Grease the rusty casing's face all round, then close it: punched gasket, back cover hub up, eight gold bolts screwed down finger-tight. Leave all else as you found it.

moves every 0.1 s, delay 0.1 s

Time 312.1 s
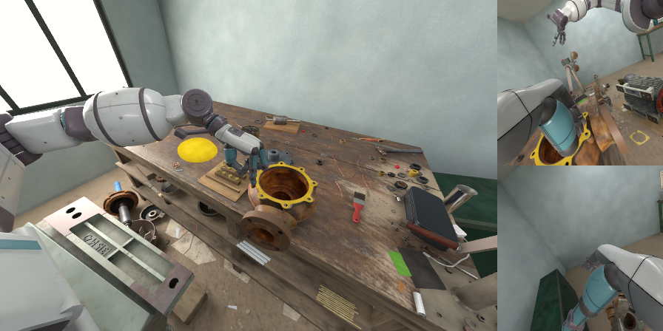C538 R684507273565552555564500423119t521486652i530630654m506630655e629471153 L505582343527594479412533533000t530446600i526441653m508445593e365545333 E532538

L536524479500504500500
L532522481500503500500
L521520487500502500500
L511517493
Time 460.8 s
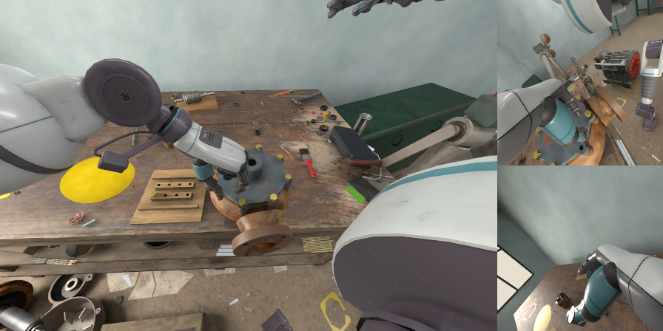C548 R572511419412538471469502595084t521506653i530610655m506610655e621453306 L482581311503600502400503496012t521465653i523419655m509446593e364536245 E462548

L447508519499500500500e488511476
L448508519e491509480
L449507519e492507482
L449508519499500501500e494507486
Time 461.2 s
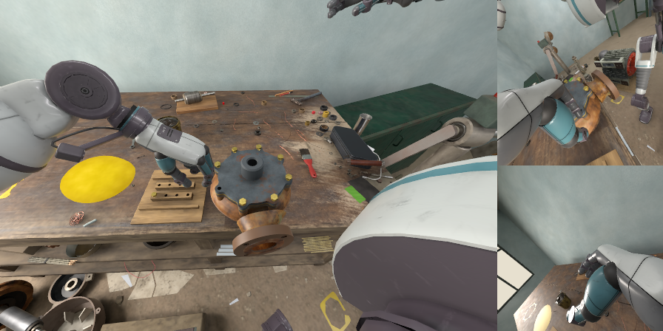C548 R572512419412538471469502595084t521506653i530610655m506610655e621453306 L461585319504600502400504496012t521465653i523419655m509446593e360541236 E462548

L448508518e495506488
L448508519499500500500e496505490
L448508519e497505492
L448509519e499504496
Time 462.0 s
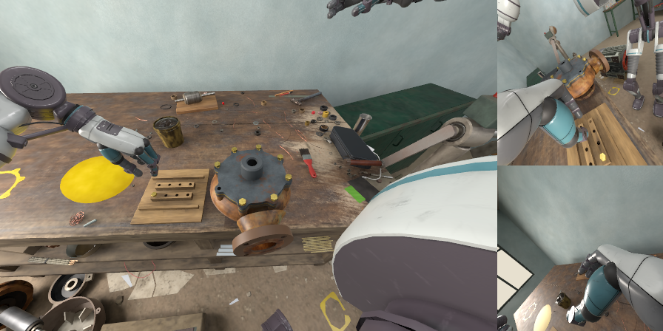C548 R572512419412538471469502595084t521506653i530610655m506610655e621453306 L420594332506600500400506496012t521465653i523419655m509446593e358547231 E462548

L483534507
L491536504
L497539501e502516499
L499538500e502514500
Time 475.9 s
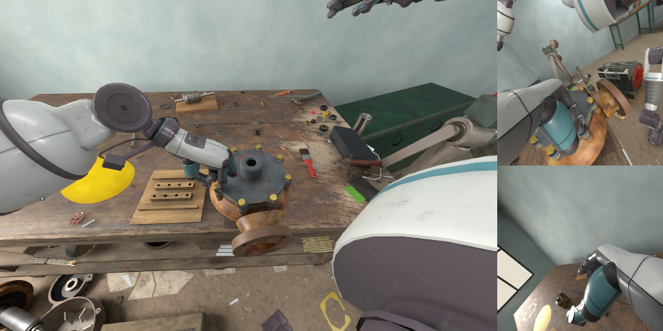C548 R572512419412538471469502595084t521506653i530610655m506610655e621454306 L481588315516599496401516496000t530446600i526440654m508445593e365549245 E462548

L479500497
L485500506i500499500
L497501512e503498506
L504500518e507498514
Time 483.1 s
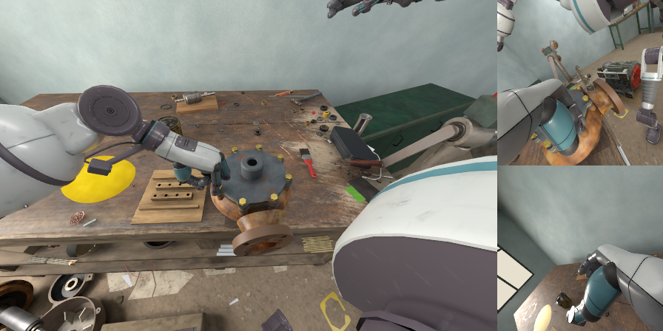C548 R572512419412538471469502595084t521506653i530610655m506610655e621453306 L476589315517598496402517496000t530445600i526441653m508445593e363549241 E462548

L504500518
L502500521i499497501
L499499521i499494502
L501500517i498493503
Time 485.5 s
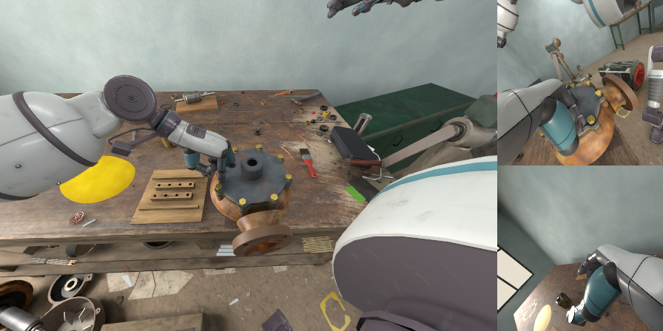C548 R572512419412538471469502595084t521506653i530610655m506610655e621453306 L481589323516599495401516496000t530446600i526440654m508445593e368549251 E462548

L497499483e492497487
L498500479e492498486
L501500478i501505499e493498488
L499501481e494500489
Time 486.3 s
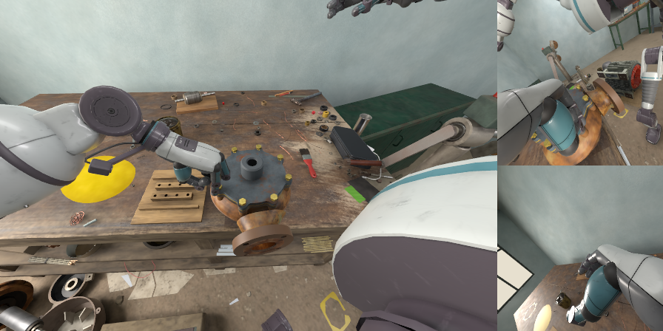C548 R572512419412538471469502595084t521506653i530610655m506610655e621453306 L476589315517598496401517496000t530445600i526442653m508445593e363549242 E462548

L504500517e508500515
L503500521e508500515
L500500522i499495502e508499514
L501501518
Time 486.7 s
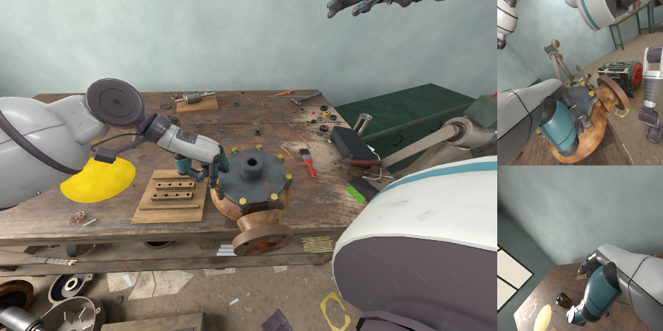C548 R572511419412538471469502595084t521506653i530610655m506610655e621453306 L476588322517598495401517496000t530447600i527444652m508445593e366549247 E462548

L511502510i499494502
L520501503i500499500
L516500494i500501500
L503499488
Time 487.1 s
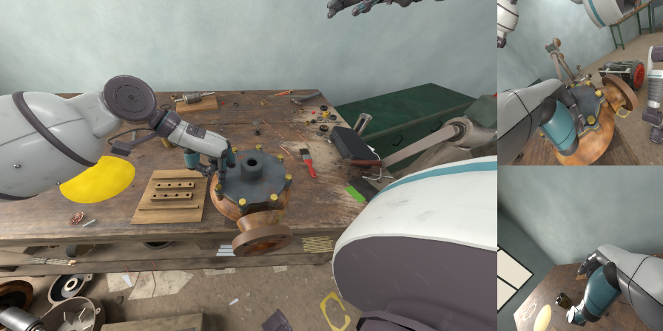C548 R572512419412538471469502595084t521506653i530610655m506610655e621453306 L481589324516599495401516496000t530445600i526440654m508445593e368549251 E462548

L497499483e492498487
L498500479i500502499e491499485
L501501479i500503499e493498488
L500501482i501508498
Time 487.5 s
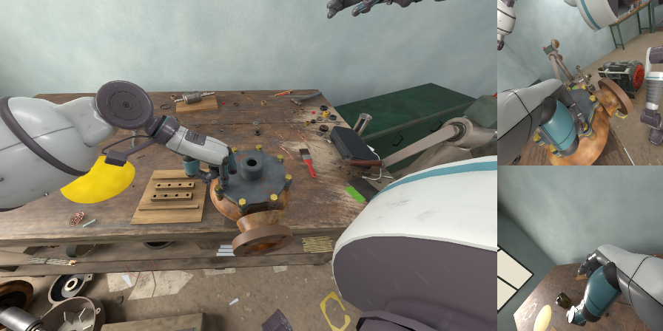C548 R572512419412538471469502595084t521506653i530610655m506610655e621454306 L481589316517599496401516496000t530445600i525436655m508445593e365549246 E462548

L489500490i501507498
L479500497i501503499
L484500505i500501500
L497500512
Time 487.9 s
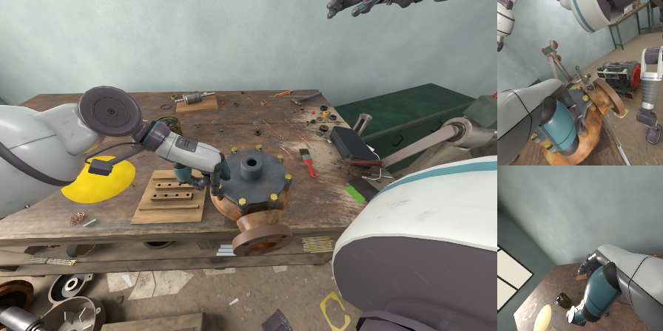C548 R572512419412538471469502595084t521506653i530610655m506610655e621454306 L476589315517598496401517496000t530446600i526441654m508445593e363549241 E462548

L504501518
L503501521e508497516
L499501521i499495502
L500501517i499493503
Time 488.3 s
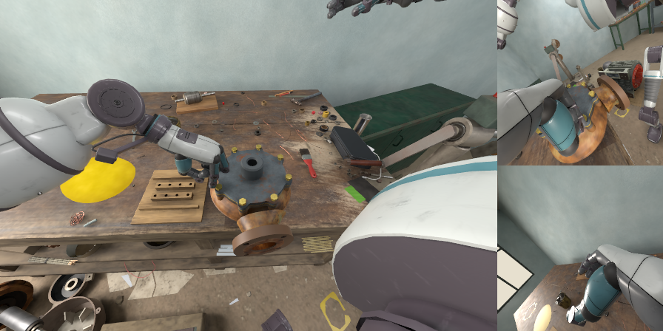C548 R572512419412538471469502595084t521506653i530610655m506610655e621453306 L476588322517598495401517496000t530446600i527445652m508445593e366549247 E462548

L511501510i499493502
L521500504i500499500
L518500500i500501500
Li500499500
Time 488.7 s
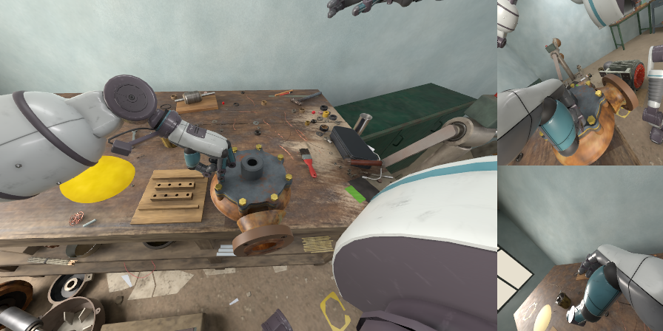C548 R572511419412538471469502595084t521506653i530610655m506610655e621453306 L481589324516599495401516496000t530446600i526440654m508445593e369549252 E462548

L501500500i499500500
Li499500500
Li500501500
L498500497i500501500
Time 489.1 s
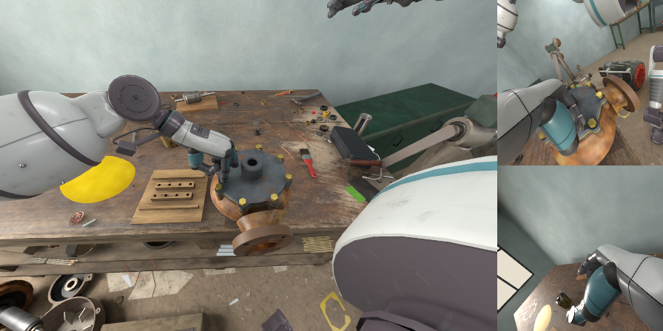C548 R572511419412538471469502595084t521506653i530610655m506610655e621453306 L482589324517599495401516496000t530446600i526440654m508445593e369549252 E462548

L496500492e495497492
L496500485
L498499480
L500501477
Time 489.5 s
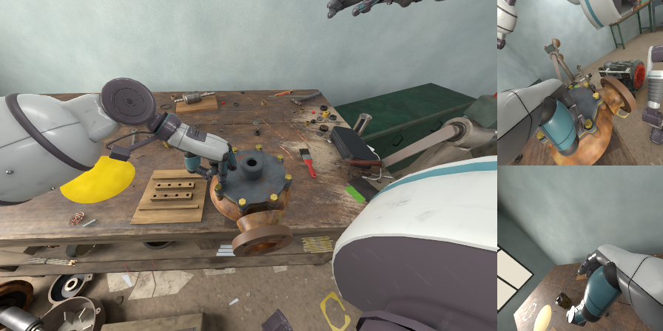C548 R572512419412538471469502595084t521506653i530610655m506610655e621453306 L481589320517598496401517496000t530446600i525435655m508445593e366549248 E462548

L501501479i501506498
L494501486i501507498
L482500493i501504499e492499485
L481500501i500501500e494499489
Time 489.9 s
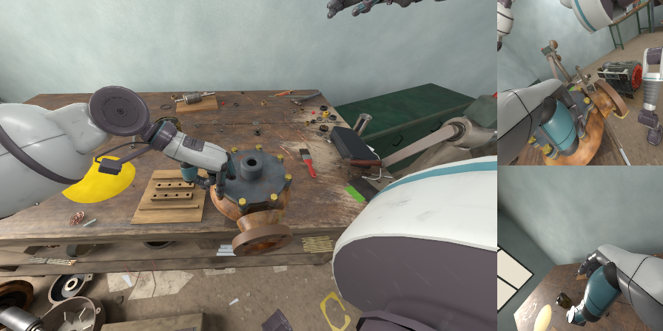C548 R572512419412538471469502595084t521506653i530610655m506610655e621453306 L478589314517599496401516496000t530446600i526441653m508445593e364549243 E462548

L491500509i500499500e500499500
L502500515
L503500520
L501500522i499498501
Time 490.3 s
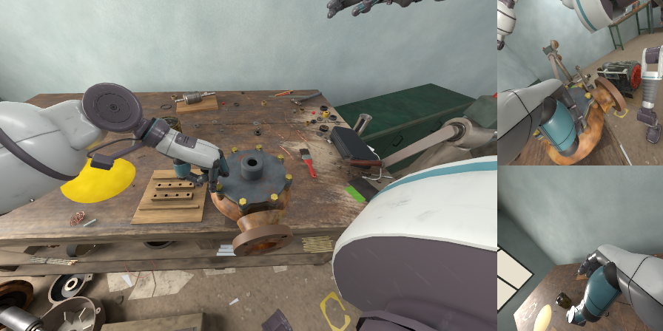C548 R572512419412538471469502595084t521506653i530610655m506610655e621454306 L476589319517598495401516496000t530447600i527444652m508445593e365549245 E462548

L500501520i499497501
L506502514i499496501
L517501507i500498501e508497514
L519500499e506495511
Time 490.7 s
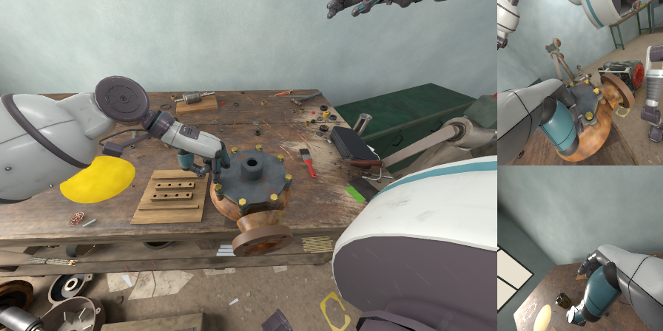C548 R572512419412538471469502595084t521506653i530610655m506610655e621453306 L478589324517598495401517496000t530446600i526441653m508445593e368549250 E462548

L509499491
L499500485
L497500480
L499501478
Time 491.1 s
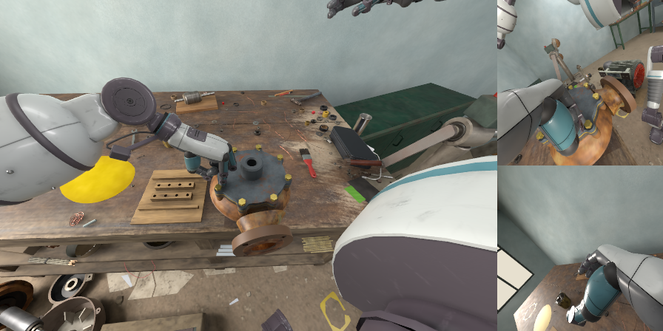C548 R572512419412538471469502595084t521506653i530610655m506610655e621453306 L481589320517599496401516496000t530445600i525434656m508445593e366549248 E462548

L502501480i501507498
L495500486i501508497
L483500493e492499485
L481500501i500501500e494498489
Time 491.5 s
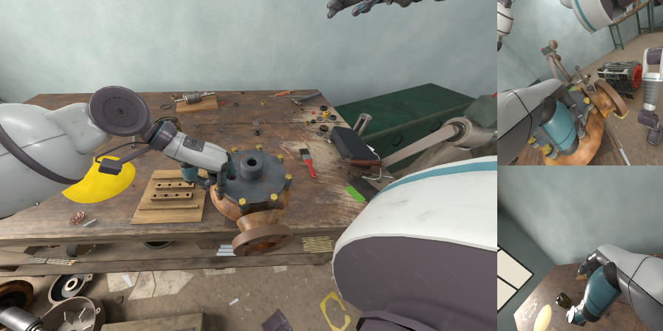C548 R572512419412538471469502595084t521506653i530610655m506610655e621453306 L478589314517599496401516496000t530445600i526442653m508445593e363549243 E462548

L491500509i500498501
L501500515
L503500520
L500500522i499499500
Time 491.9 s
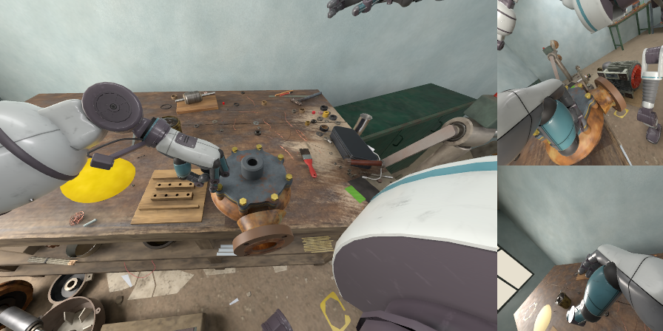C548 R572511419412538471469502595084t521506653i530610655m506610655e621453306 L476589319517598495401517496000t530446600i527445652m508445593e365549245 E462548

L498501520
L504502514i499496502
L517501507e508496514
L521500501
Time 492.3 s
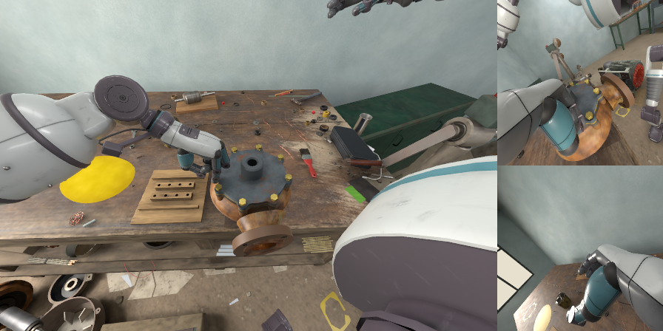C548 R572512419412538471469502595084t521506653i530610655m506610655e621453306 L479589324517598495401517496000t530445600i526441653m508445593e368549250 E462548

L513499499i500499500
Li500501500
Li500499500
Li500500501
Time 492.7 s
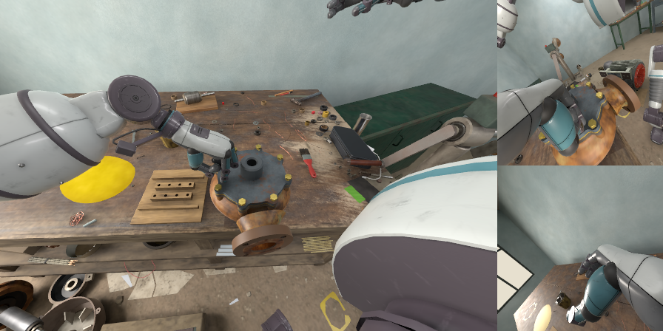C548 R572512419412538471469502595084t521506653i530610655m506610655e621453306 L482589324516599495401516496000t530445600i526441653m508445593e369548252 E462548

hold
hold
L498500495
L496500489
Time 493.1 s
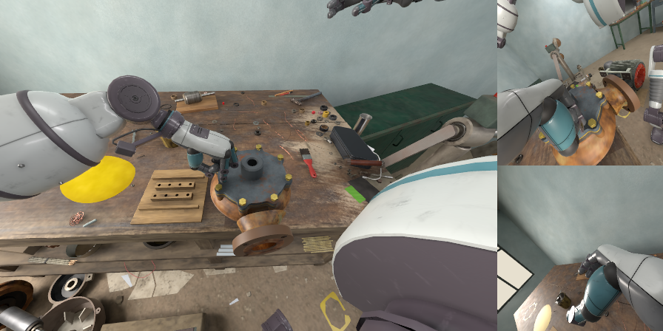C548 R572512419412538471469502595084t521506653i530610655m506610655e621453306 L481589324517599495401516496000t530446600i526441653m508445593e368548251 E462548

L496500482
L498500478
L501501477i500502499
L499502481i501505499e494498490
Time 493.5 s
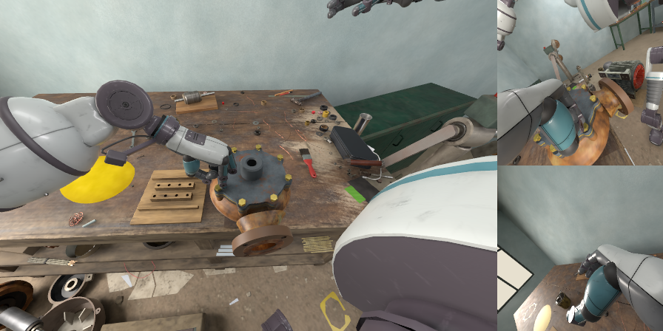C548 R572512419412538471469502595084t521506653i530610655m506610655e621453306 L481589316517599496401516496000t530446600i525438654m508445593e365549246 E462548

L488501490i500503499e493498487
L479500498i500501500e492500485
L485500506e497501494
L497501511
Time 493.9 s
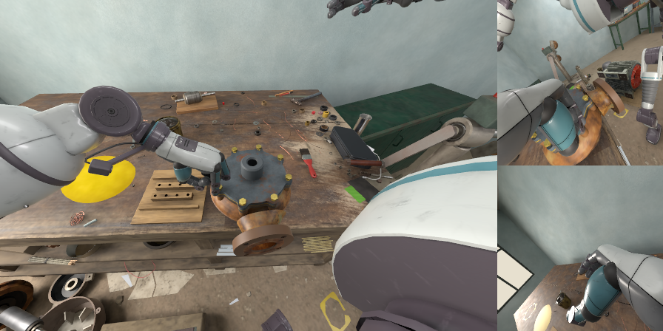C548 R572512419412538471469502595084t521506653i530610655m506610655e621453306 L476589315517598496401517496000t530446600i526440654m508445593e363549242 E462548

L504499518
L502500521i500499500
L500500521
L501502517
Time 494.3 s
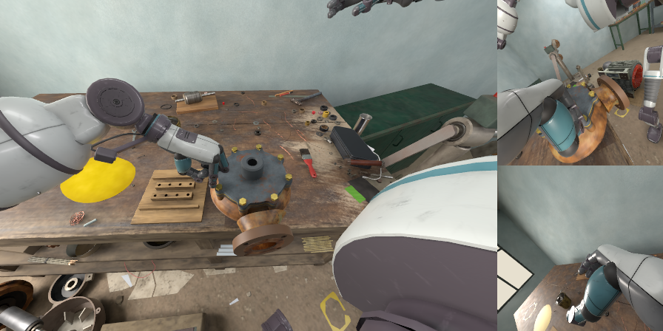C548 R572511419412538471469502595084t521506653i530610655m506610655e621453306 L476588322517598495401517496000t530447600i526443653m508445593e366549247 E462548

L511502510e507498512
L520501504i499497501e508496514
L516499495i499498501e504496507
L504499488e497499495
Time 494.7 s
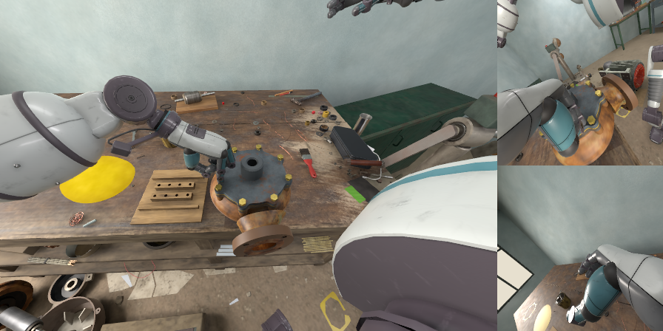C548 R572512419412538471469502595084t521506653i530610655m506610655e621453306 L481589324516599495401516496000t530446600i526440654m508445593e368548251 E462548

L497499482i500501500e492501486
L498500478e491500485
L500501479i501504499e493500488
L500502483i501506498e494500490
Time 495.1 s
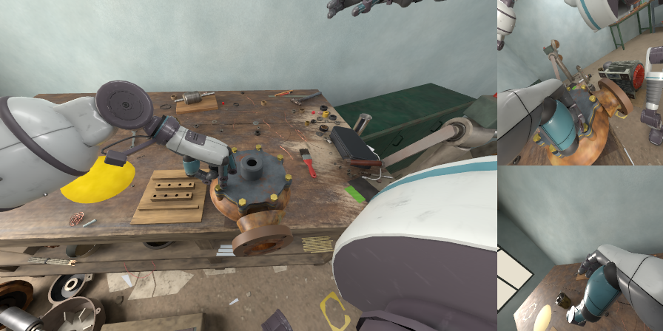C548 R572512419412538471469502595084t521506653i530610655m506610655e621453306 L481588316516599496401516496000t530445600i525437655m508445593e365548246 E462548

L489501490i501505498e493501487
L480501497i500502499e492501485
L484500505
L497500512i500501500
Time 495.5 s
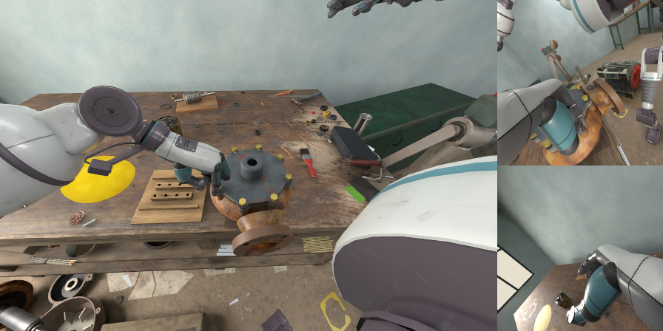C548 R572511419412538471469502595084t521506653i530610655m506610655e621453306 L476589314517598496401517496000t530445600i526442653m508445593e363548241 E462548

L504500518
L503500521i500499501
L499500521
L500501517i499494502
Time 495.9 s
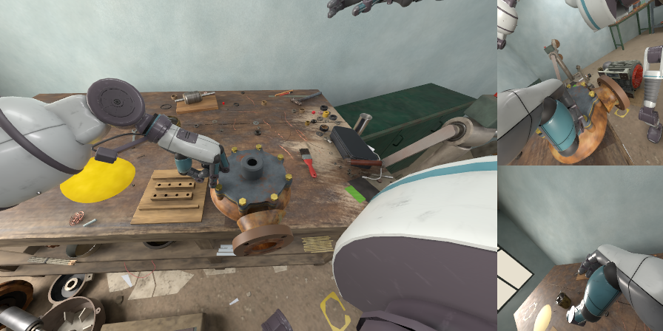C548 R572511419412538471469502595084t521506653i530610655m506610655e621453306 L476588322517598495401517496000t530447600i527444653m508445593e366549247 E462548

L510502510i499494502
L520500504i500499500e508496514
L518500500e506496510
Le502498503
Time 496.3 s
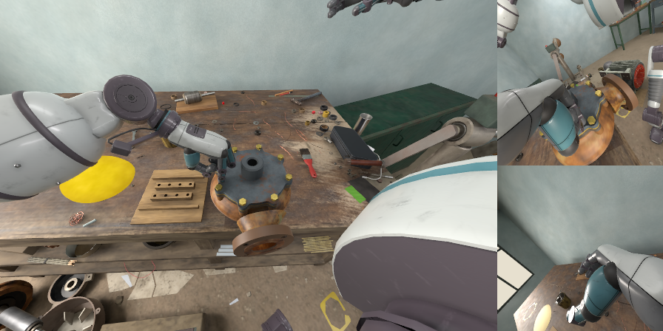C548 R572512419412538471469502595084t521506653i530610655m506610655e621453306 L481589324516599495401516496000t530446600i526440653m508445593e368548252 E462548

L501500500i500501500
Li499500500
Li500501500
L499500497i500501500
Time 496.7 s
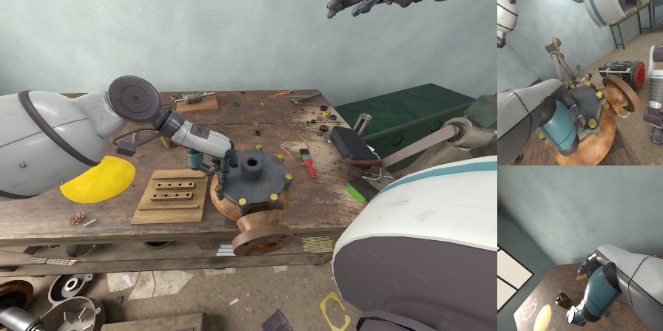C548 R572512419412538471469502595084t521506653i530610655m506610655e621453306 L482589325517599495401516496000t530446600i526440654m508445593e369549252 E462548

L497500492
L496500485
L497500480e491498486
L499500478e492497487
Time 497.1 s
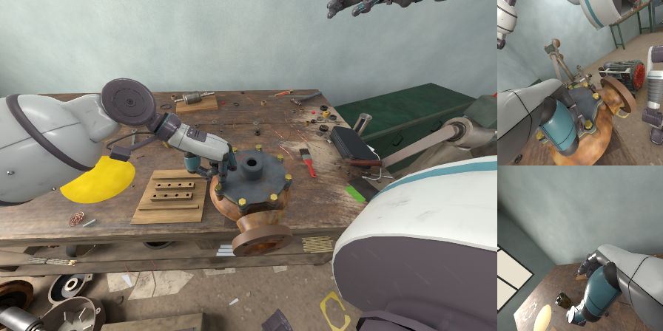C548 R572512419412538471469502595084t521506653i530610655m506610655e621453306 L481588320517598496402517496000t530446600i525436655m508445593e366548248 E462548

L501502479e494498490
L495503485i501506498e494501489
L483501493e492502485
L481500501i500501500e494502488
